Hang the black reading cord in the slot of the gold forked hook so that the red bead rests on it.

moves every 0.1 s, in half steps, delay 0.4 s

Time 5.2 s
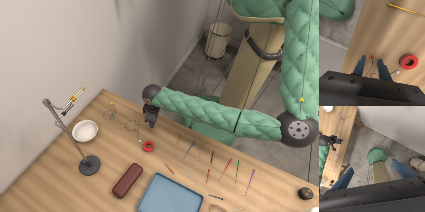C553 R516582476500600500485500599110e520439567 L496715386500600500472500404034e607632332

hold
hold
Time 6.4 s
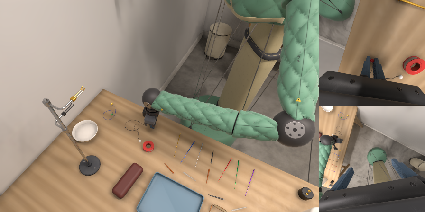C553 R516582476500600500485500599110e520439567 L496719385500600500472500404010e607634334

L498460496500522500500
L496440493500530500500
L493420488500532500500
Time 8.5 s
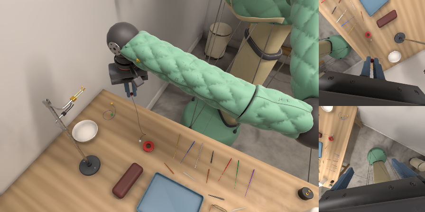C553 R516582476500600500485500599110e520439567 L477631364500600500402500483010e593594314

L459432487500532500500e452448498
L455452488500534500500e452456503
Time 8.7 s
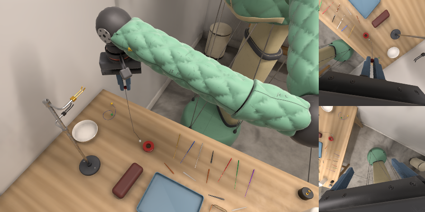C553 R516582476500600500485500599110e520439567 L472618361500600500400500499010e586591314

L451470485499534503500e452466507
R504498503 L454486486501534502500e457476509
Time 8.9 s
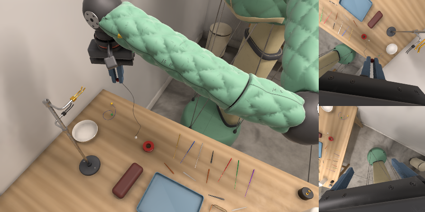C553 R516582475500600500485500599110e520439567 L469610360500600500400500509010e583590314

L458492488500532500500e461490512
L472496494498524501500e468502512
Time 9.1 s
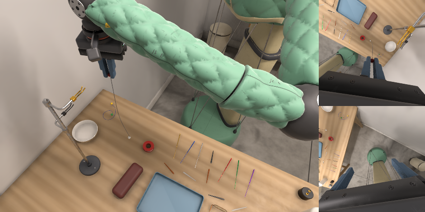C553 R516582476500600500485500599110e520439567 L463603358500600500403500525010e576581314

L487496498498514501500e480504508
hold
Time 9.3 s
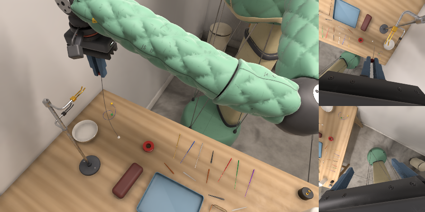C553 R516582476500600500485500599110e520439567 L457602356500600500407500537010e573578314

L504494503501502502500
hold
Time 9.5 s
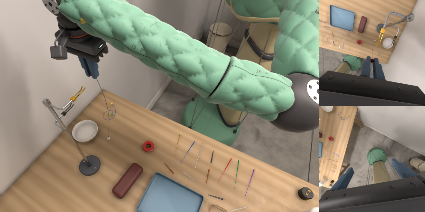C553 R516582475500600500485500599110e520438567 L454602355501600500411500545010e571577315

L502496504500500500500
hold
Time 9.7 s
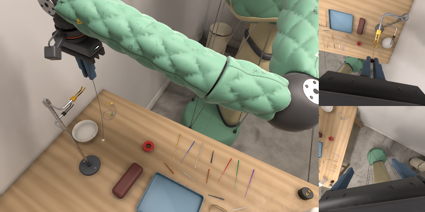C553 R516582475500600500485500599110e520438567 L453602354500600500413500549010e569577315

hold
hold
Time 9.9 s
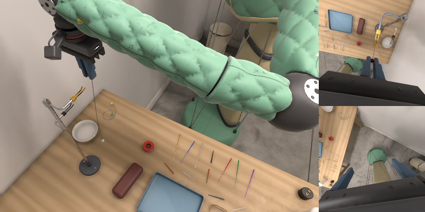C553 R516582476500600500485500599110e520438567 L453602354500600500413500549010e570577315

hold
L504496503
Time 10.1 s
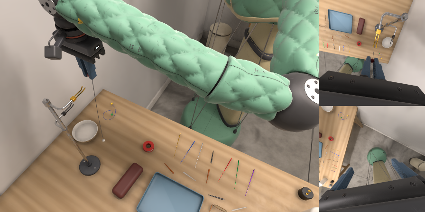C553 R516582476500600500485500599110e520438567 L453602354500600500413500549010e570577315

hold
hold
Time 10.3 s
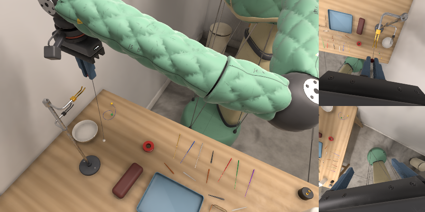C553 R516582476500600500485500599110e520438567 L453602354500600500413500549010e569577315

hold
hold
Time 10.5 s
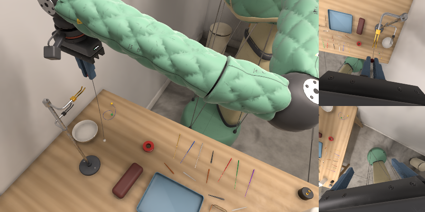C553 R516582475500600500485500599110e520438567 L453602354500600500413500549010e570577315

hold
hold
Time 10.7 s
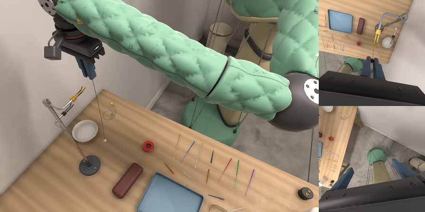C553 R516582475500600500485500599110e520438567 L453602354500600500413500549010e570577315

hold
hold
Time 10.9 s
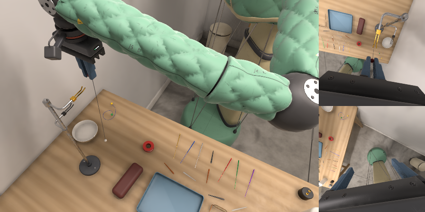C553 R516582475500600500485500599110e520438567 L453602354500600500413500549010e570577315

hold
hold
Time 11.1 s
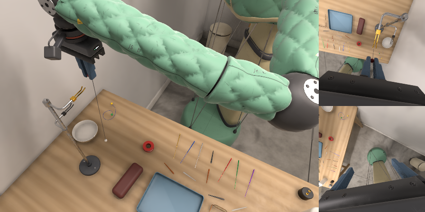C553 R516582475500600500485500599110e520438567 L453602354500600500413500549010e570577315

hold
hold
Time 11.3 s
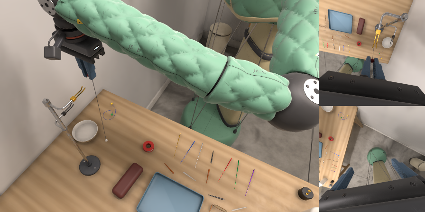C553 R516582475500600500485500599110e520438567 L453602354500600500413500549010e570577315

hold
hold
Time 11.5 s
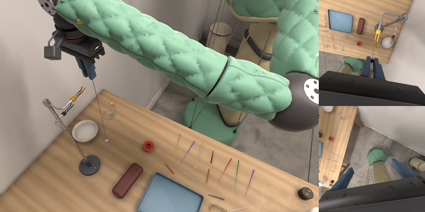C553 R516582475500600500485500599110e520438567 L453602354500600500413500549010e570577315

hold
hold
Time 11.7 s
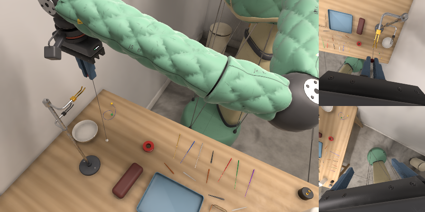C553 R516582475500600500485500599110e520438567 L453602354500600500413500549010e570577315

hold
hold
